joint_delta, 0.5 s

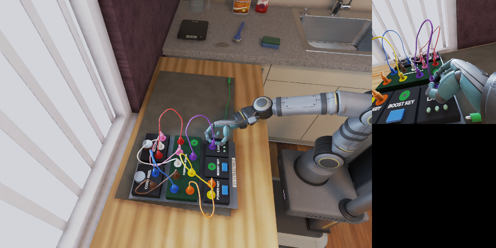R joints 16 -8 9 120 78 31 -22, 517 82 967, 32 78 -54, 93 -38 0, 2, tips 15 28 90, 15 48 92, 5 37 53. Torso joints 358. Base. Camera 548 506 1623, 9 -61 -79, -99 -14 -1

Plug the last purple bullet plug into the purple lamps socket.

R498504497510520498475498t500505497i501494497m500500500
